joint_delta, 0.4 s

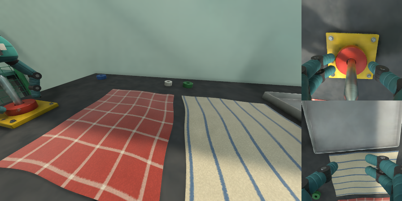R joints 100 91 -54 115 -72 101 53, 430 -306 209, -1 0 -100, -100 2 1, 46, tips 0 -33 145, 12 31 147, -12 31 147. L joints 82 118 -78 134 -86 64 38, 322 404 44, 0 0 -100, 100 0 0, 57, tips 0 37 145, 12 -37 147, -12 -36 147. Torso joints 407. Base. Head 14 29. Camera 187 22 162, 85 22 -48, 24 -97 0

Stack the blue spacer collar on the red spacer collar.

R501499500499500501500501t500500500i500500500m500501500 L605538587466637659450506t500504500i500498500m500498500 B500500500
